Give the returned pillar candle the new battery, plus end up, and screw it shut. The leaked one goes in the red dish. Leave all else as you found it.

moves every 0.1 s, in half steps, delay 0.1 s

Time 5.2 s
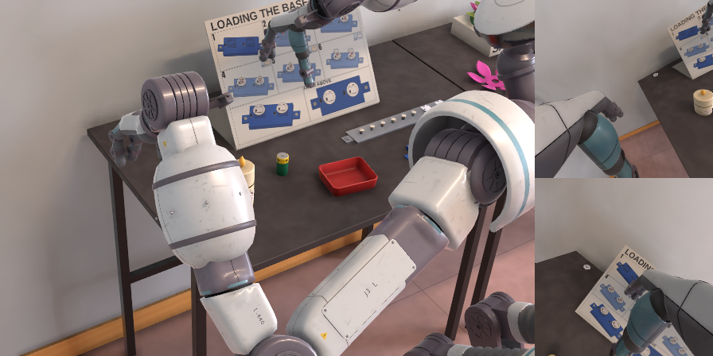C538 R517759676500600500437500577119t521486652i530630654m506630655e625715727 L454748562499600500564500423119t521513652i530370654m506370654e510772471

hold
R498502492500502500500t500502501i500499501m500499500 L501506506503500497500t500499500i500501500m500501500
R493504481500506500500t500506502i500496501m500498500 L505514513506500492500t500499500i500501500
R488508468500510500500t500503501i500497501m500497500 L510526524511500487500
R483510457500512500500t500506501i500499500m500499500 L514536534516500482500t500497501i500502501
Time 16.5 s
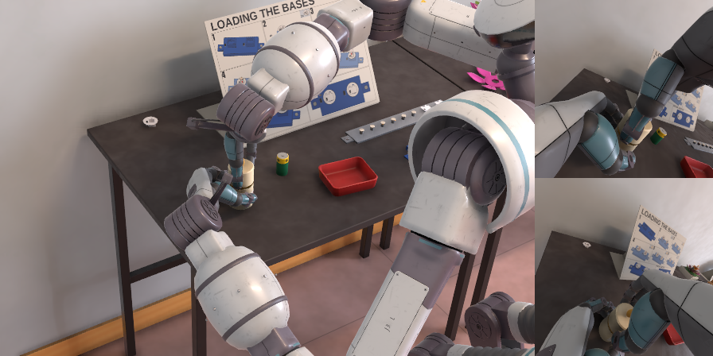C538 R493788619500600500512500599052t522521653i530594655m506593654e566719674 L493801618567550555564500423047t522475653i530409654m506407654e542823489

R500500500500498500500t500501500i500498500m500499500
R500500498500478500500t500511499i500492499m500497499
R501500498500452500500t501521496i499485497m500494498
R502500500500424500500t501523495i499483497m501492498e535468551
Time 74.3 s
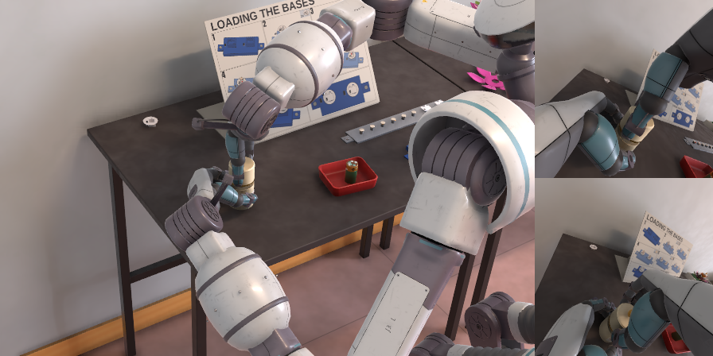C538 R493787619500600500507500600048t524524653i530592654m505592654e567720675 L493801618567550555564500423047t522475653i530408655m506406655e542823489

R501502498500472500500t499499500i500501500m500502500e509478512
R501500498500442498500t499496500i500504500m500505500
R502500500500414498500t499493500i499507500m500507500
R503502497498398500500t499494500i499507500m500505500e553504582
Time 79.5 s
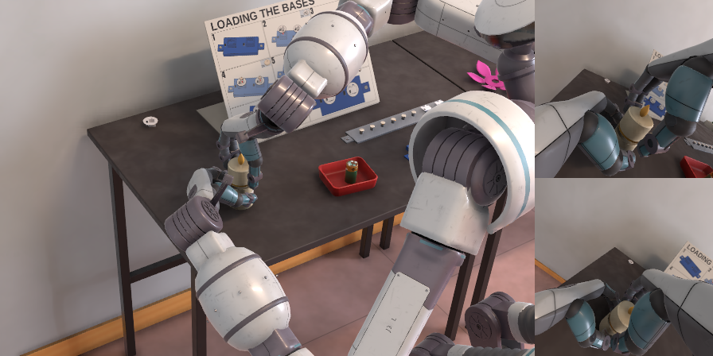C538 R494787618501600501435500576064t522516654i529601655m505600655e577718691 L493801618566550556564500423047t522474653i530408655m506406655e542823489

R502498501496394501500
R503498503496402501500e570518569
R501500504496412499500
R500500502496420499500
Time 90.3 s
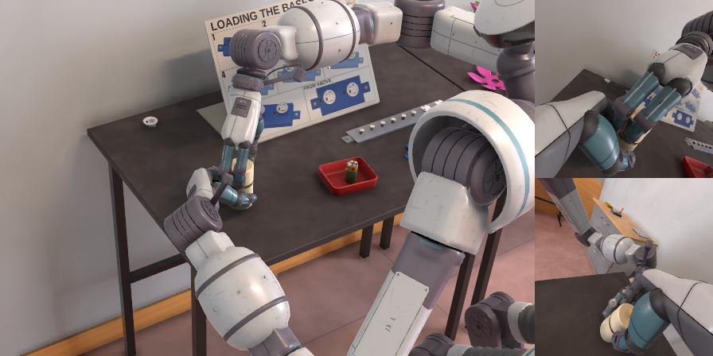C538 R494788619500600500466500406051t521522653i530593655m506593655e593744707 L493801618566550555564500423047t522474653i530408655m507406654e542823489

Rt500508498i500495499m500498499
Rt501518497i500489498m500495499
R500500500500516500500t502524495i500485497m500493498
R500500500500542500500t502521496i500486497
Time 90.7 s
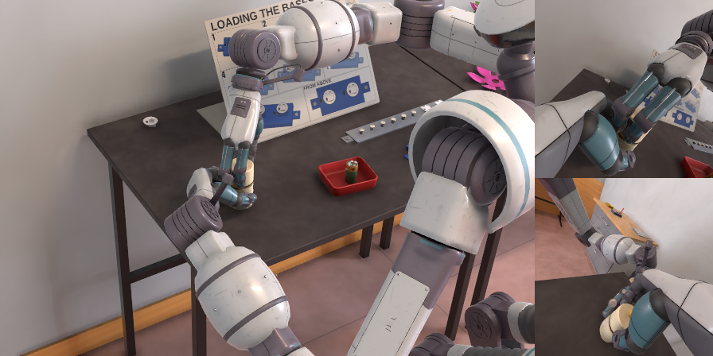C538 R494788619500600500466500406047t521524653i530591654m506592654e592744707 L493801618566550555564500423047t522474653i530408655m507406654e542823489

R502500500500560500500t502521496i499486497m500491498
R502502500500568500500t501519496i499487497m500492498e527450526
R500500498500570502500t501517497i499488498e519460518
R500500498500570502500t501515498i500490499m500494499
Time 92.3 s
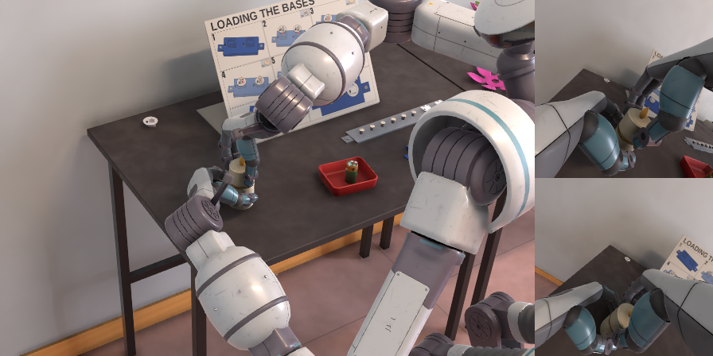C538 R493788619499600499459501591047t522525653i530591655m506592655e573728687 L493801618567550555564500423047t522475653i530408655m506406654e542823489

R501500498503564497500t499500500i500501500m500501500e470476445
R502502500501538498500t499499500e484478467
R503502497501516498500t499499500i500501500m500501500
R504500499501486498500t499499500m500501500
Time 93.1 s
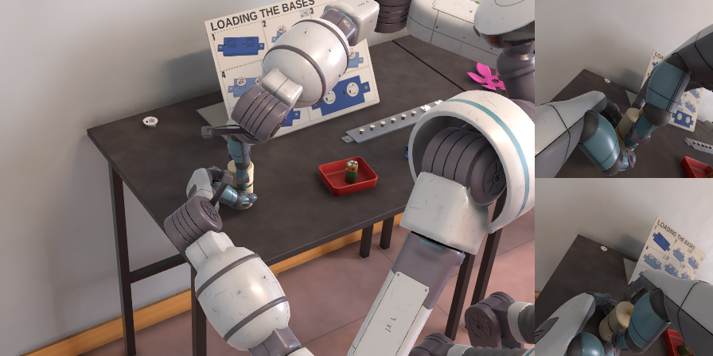C538 R493789619501600501480499598055t522521654i531596655m506596655e569716679 L493801618566550555564500423047t522474653i530408655m506406654e542823489

R504500501498390499500i500501500e570548600
R502500501498390500500i500499500
R502498500496390501500e578512586
R502500501496398501500
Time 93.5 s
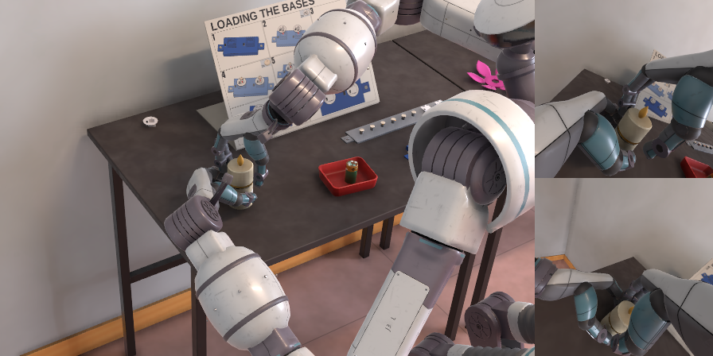C538 R494788619501600502415500553064t521516653i530600655m506600655e583721698 L493801618566550555564500423047t523474653i530408655m506406654e542823489

R503500503496408501500t500501500e561514557
R501500504496416501500
R499498502494426499500
R498500500496432499500m500501500
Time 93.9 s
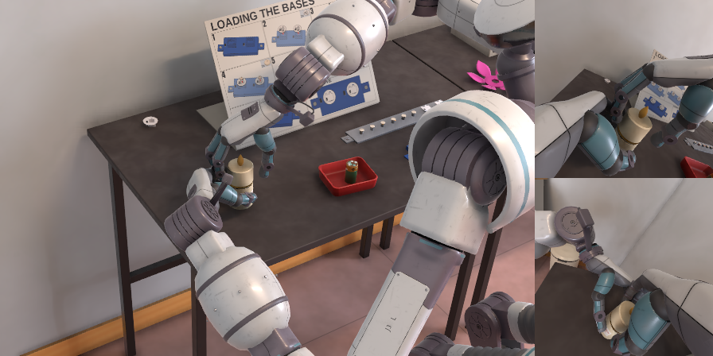C538 R494788619500600503401501484063t521516654i530599655m505598655e595723710 L493801618566550556564500423047t523474653i530408655m506406654e542823489

R498502500496432499500m500502500
R499502502498434499500m500502500
R499500502498434499500
R498500500498434499500m500499500e482570484
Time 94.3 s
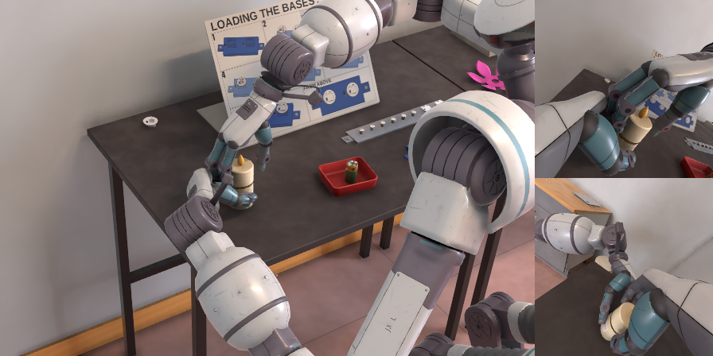C538 R494788619500600502421501438063t521516654i530599655m506600655e598729713 L493801618566550555564500423047t523474653i530408655m506406654e542823489

R498500500498436499500t500504500i500496500m500495500e478578478
R499500502498442499500t500505500i500495500
R498500500500458498500i500495500m500495500
Rt500504500i500495500m500495500 Lt502472493
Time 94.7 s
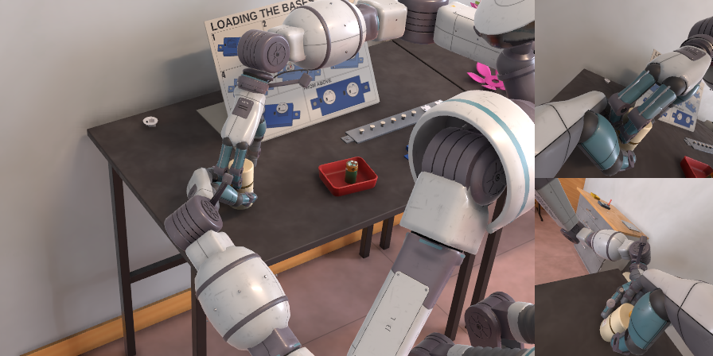C538 R494788620499600500458500409057t521519654i530597655m506596655e594743709 L493801618566550555564500423047t523474653i530408655m506406654e542823489

Rt500504500i500495500m500495500
R500500502500500498500t500504500
Rt500501500i500499500m500499500
Rt500510498i500494499m500496499
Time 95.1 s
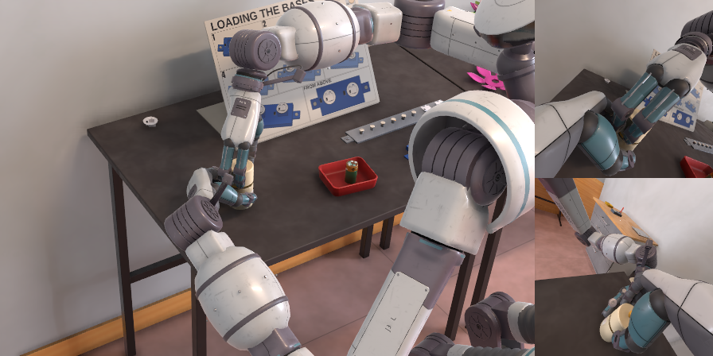C538 R494788620500600500466500406049t522522654i530591655m506592655e592744707 L493801618566550555564500423047t522474653i530408655m506406654e542823489

R500500500500518500500t501519496i500488498m500493498
R500500500502544500500t501521495i500486497
R502500500500562500500t502520496m500491498e527460526
R501500498500568500500t501517497i499488498
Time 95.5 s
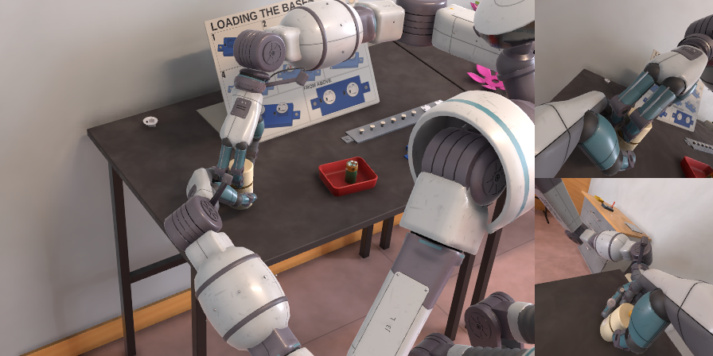C538 R494789620501600501452501412046t521525653i530590655m505591655e594742709 L493801618567550555564500423047t522474653i530408655m506406654e542823489

R501500498500570502500t501515498i499489498m501492498e518464516
R501500498500570502500t501513498i499491498m501493498
R502500500500570502500t501511499i500492499m501494499
R500500500500572502500t501510499i500493499m500495499
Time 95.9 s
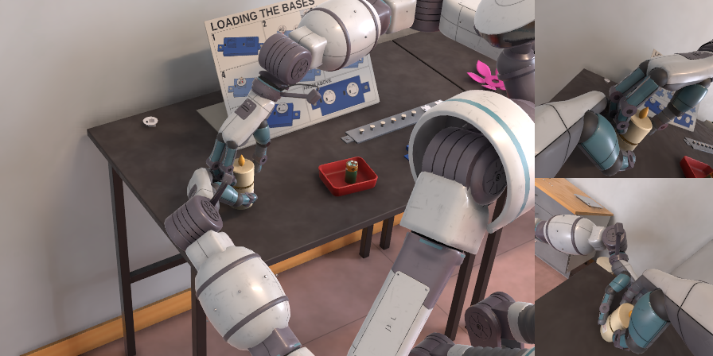C538 R494789619501600500415501447046t521524653i530590655m506591655e598734713 L493801618567550555564500423047t522474653i530408655m506406654e542823489

R500500498502574500500t501509499i500494499
R500502498502580500500t501508499m500495499
R500502498502588500500t501507499i499495499m500496499e451488458
R500502498502596500500t501506499
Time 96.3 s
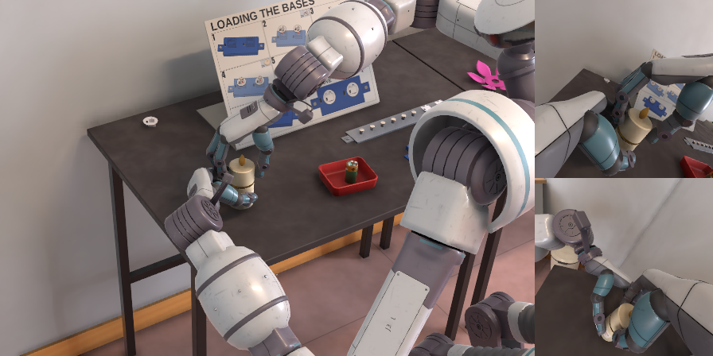C538 R494789619501600500400501500047t521524653i530591655m505591655e594731709 L493801618567550555564500423047t522474653i530408655m506406654e542823489

R500502498504604499500m500495499e427492427
R498500499504610499500t500507499i500493499
R500500498504610499500t500509499i500492499m501494499e425490409
R500502498504610499500e429454404
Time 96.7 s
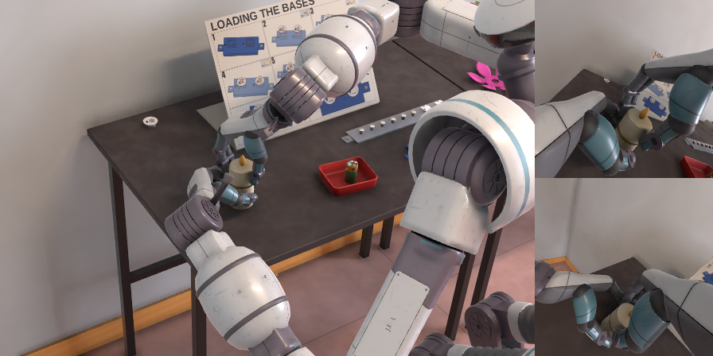C538 R493789619500600498428501569047t522524653i530591655m505591655e580731696 L493801618566550555564500423047t522474653i530408655m506406654e542823489

R500500498506606499500t500507499i500493499m500495499e438440404
R501500498503586497500t500503500i500498500m500498500e455466426
R501500498503562497500t500499500i500501500m499500500e470474445
R502500500501538498500m500501500e484476467
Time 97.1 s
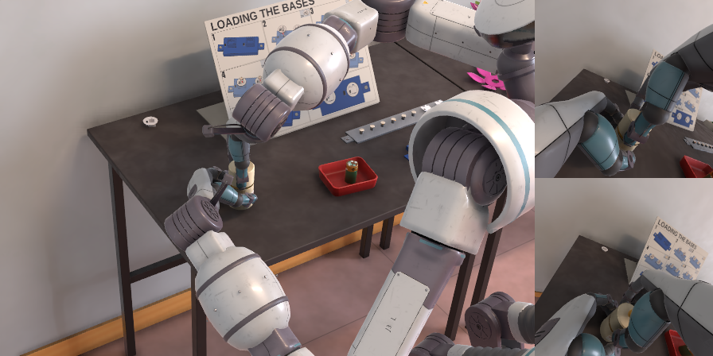C538 R493789619499600499494501600047t522524653i531591655m506591655e568723678 L493801618567550555564500423047t522474653i530408655m506406654e542823489

Rt499499500i499501500m500501500
R502500500502484500500i499501500m500501500
R502500500502452500500t500497500i499502500m500503500
R502500500500424498500t500494499i500506499m500507499e535462549
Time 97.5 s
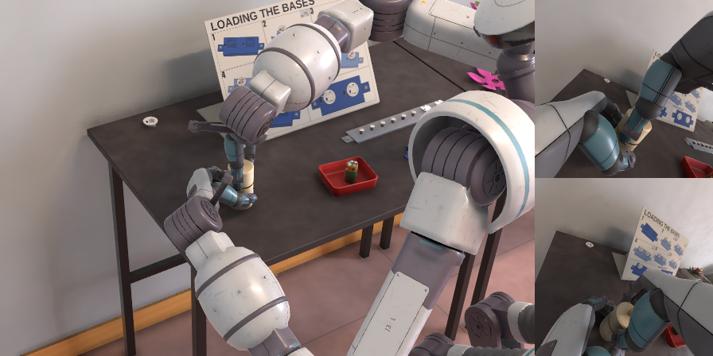C538 R493789619500600500505500600050t522523654i530594655m505593655e566720675 L493801618566550555564500423047t522474653i530408655m506406654e542823489

R504500499498402499500i500507499m500507499e549490575
R504498499498392499500t499496500e560542595
R504502501498390500500i500501500m500501500
R502502501496390501500
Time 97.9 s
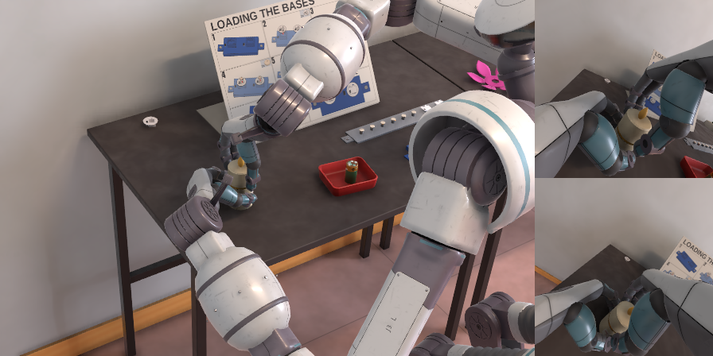C538 R494789618501600501441500581063t522517653i530601654m505600654e576719689 L493801618566550555564500423047t522474653i530408655m506406654e542823489

R502498500496390501500
R502498501496400501500e571518571
R501500504496410501500
R500500502496418501500e547516542
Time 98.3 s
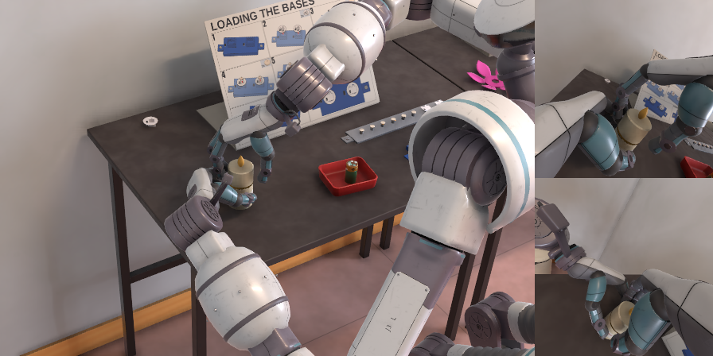C538 R494789619501600502401501515063t521516653i530600654m505600655e590723706 L493801618566550556564500423047t522474653i530408655m506406654e542823489

R499500502496426499500
R498500500496430499500m501502500
R498502500496432499500m502503500
R499502502497434497500m501504500
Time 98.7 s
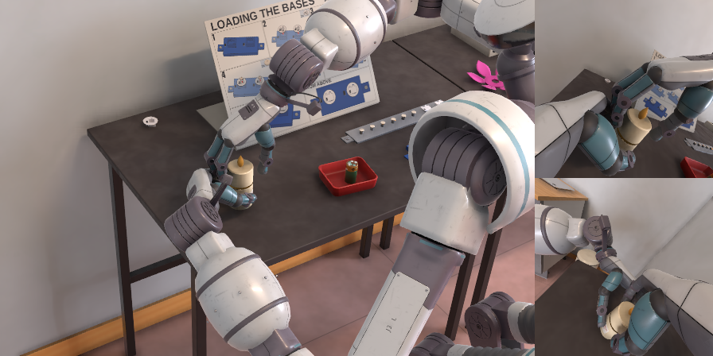C538 R494789619500600502409501459062t521516653i530600654m505597654e598726712 L493801618566550556564500423047t522474653i530408655m506406654e542824489

R499500502497434497500m500501500
R498498500498434499500t500501500e484574485
R498500500498436499500t500505500i500496500m500495500
R498502500498442499500i500492500m500492500
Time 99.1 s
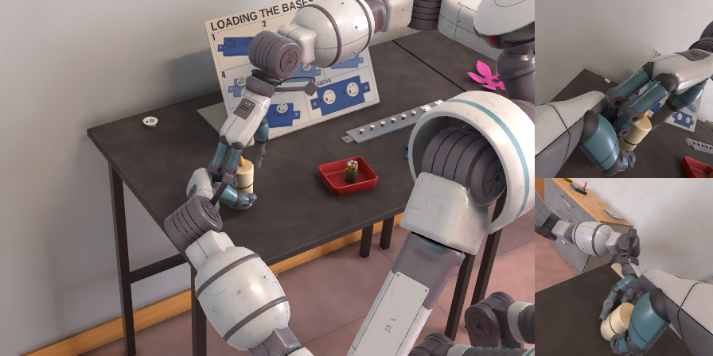C538 R494789620500600501440501420063t521516653i530600654m506600654e596736711 L493801618566550555564500423047t522474653i530408655m506406654e542823489

R498500500498460499500t500505500i500495500m500490500
R500500500500484498500t500504500i500495500m500495500
R500500500t500504500i500496500m500501500
Rt500504500
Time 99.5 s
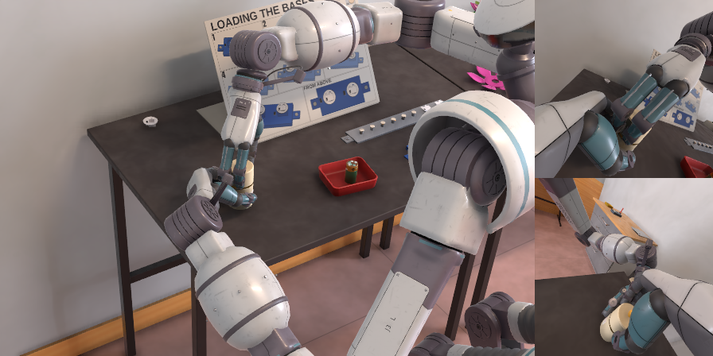C538 R494789620500600500466500406051t522522653i530593654m506592654e593744708 L493801618566550555564500423047t522474653i530408655m506406654e542823489

Rt500501500i500499500m500499500
R500500500t501511498i500493499m500494499
R500500500500506500500t501521495i500487497m500491498
R500500500500526500500t502524495i500485497m500491498
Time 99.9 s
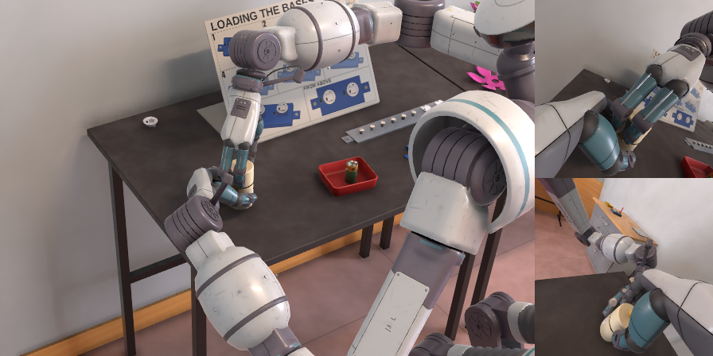C538 R494789620500600500466500406048t522524654i530592655m506592654e592743707 L493801618566550555564500423047t522474653i530408655m506406654e542823489

R500500500500546500500i499485497m500490498
R501500498500560500500t502520496i499486497m500491498
R501500498500568500500i499487498
R501502498500570502500t502526494i500483497m501490498e515480513
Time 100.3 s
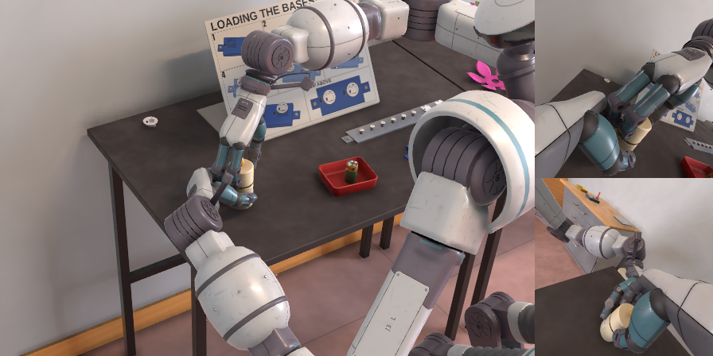C538 R494789619501600500439501421046t521525653i530590654m505591654e596739711 L493801618567550555564500423047t522474653i530408655m506406654e542823489

R501500498500570502500e507532502
R500500498500572502500e496562491
R500500500500578502500t504526494i499483496m500489497
R500500498502580500500
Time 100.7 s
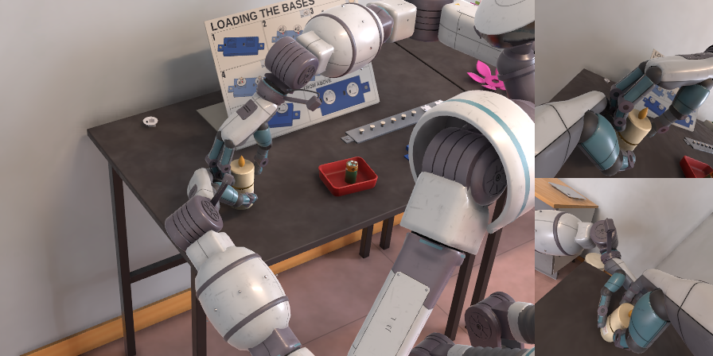C538 R494789619500600500407500462045t520525653i531590655m506592655e598743712 L493801618567550555564500423047t522474653i530408655m506406654e542823489

R500500498502572500500
R500500498502558500500
R500500500502544500500
R500500500502534500500
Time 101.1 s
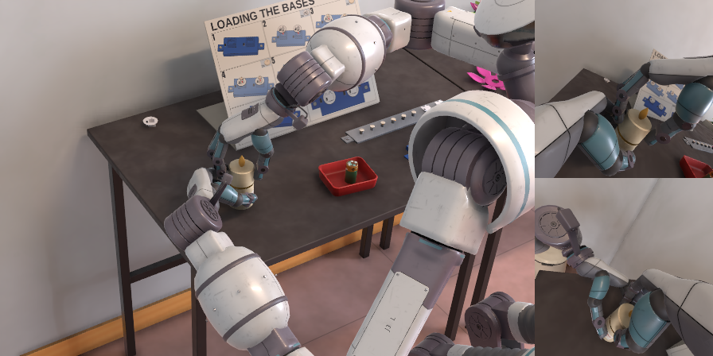C538 R494789619500600499401500513045t519525653i530590655m505592655e592744707 L493801618567550555563500423047t522474653i530408655m506406654e542823489

R500500500502530500500
R500500500502528500500t508526494e479490482
R502500500501522498500
R502500501501516498500
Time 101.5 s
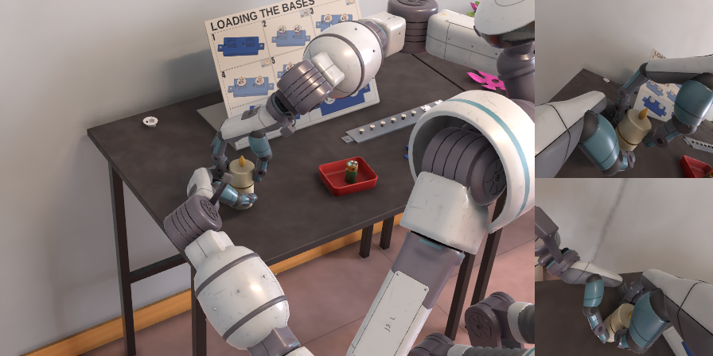C538 R493789619499600499406499534045t518526653i531590654m505592655e588744703 L493801618567550555563500422047t521474653i530408655m506406655e541823489

R500500500500498500500 L500500500500500500500
Rt511526494
hold
hold
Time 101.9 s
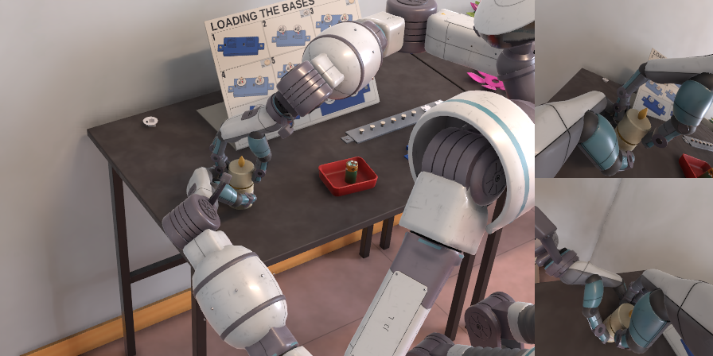C538 R493789619499600500406499535045t518526653i531590654m505592655e588744703 L493801618568550554562500422047t520474652i530408655m506405655e541823489

hold
R500500500500512500500 Lt506473493
R500500500501518498500
R500500500501520498500e482480484
